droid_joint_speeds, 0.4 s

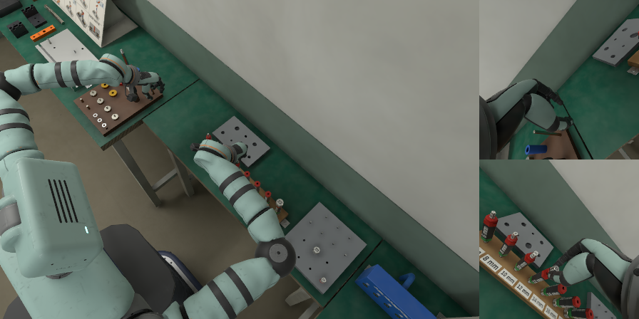R joints 93 33 -70 98 83 -106 117, 554 15 928, 1 1 -100, 100 0 1, 1, tips 14 29 104, 13 49 105, 6 38 53. L joints 51 96 -38 114 92 -67 59, 520 378 952, 0 0 -100, -100 1 0, 17, tips 13 -19 104, 13 -60 106, 5 -37 62. Torso joints 188. Base. Camera 245 -326 1836, 31 33 -89, 72 -69 0

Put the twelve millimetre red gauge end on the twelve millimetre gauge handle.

[-0.07, 0.00, -0.03, 0.02, -0.09, 0.04, 0.00, 1.00, 0.003, 0.028, -0.013, 0.005, -0.025, -0.017, 0.000, 0.000, 0.000, 0.00, 0.00, 0.00, 0.00, 0.00, 0.00, 0.00, 0.79, 0.000, 0.000, 0.000, 0.000, 0.000, 0.000, 0.000, 0.000, 0.000, 0.000, 0.000, 0.000, 0.000]
